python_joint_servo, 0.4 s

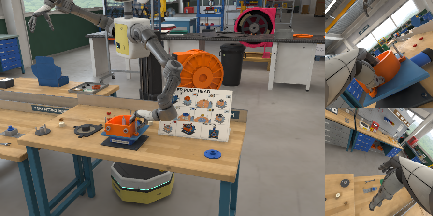R joints 111 34 -69 69 -102 88 -121, 672 58 1466, 0 0 -100, 100 0 0, 104, tips 9 -10 133, 25 112 135, 7 113 135, -11 113 131. L joints -8 60 14 53 134 -87 -103, 376 653 955, 36 -42 -83, -55 63 -56, 12, tips 16 -33 134, 24 -63 134, 6 -60 135, -12 -62 132. Torso joints 918. Base. Camera 1055 2022 1638, -50 -79 -35, -84 54 -2
right.servo_j([1.946, 0.585, -1.205, 1.196, -1.780, 1.540, -2.116])
right.gripper.move(0.104)
right.move_thumb(0.009, -0.010, 0.133)
right.move_index(0.025, 0.112, 0.135)
right.move_middle(0.007, 0.113, 0.135)
right.move_ring(-0.011, 0.113, 0.131)
left.servo_j([-0.135, 1.047, 0.240, 0.918, 2.340, -1.511, -1.802])
left.gripper.move(0.012)
left.move_thumb(0.016, -0.033, 0.134)
left.move_index(0.024, -0.063, 0.134)
left.move_middle(0.006, -0.060, 0.135)
left.move_ring(-0.012, -0.062, 0.132)
torso.move(0.918)
base.move(0.000, 0.000, 0.000)

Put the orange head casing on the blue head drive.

right.servo_j([1.946, 0.583, -1.205, 1.193, -1.780, 1.540, -2.117])
left.servo_j([-0.126, 1.039, 0.249, 0.894, 2.346, -1.532, -1.819])
left.gripper.move(0.015)
left.move_thumb(0.015, -0.032, 0.133)
left.move_index(0.024, -0.065, 0.134)
left.move_middle(0.006, -0.061, 0.135)
left.move_ring(-0.012, -0.064, 0.132)
